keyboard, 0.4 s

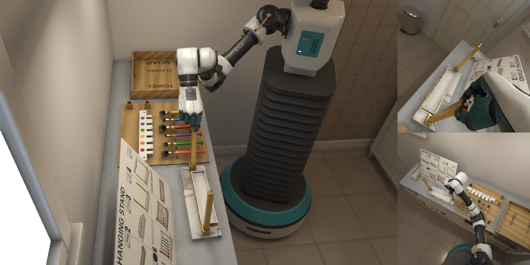R 29 776 873, 1 100 -2, 16 -2 -99, 3, tips 16 36 124, 16 62 125, 7 45 63, -10 43 56, -22 42 51. Base. Camera 1016, 4 68 73, 100 -6 0

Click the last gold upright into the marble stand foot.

> f8 w1 x3
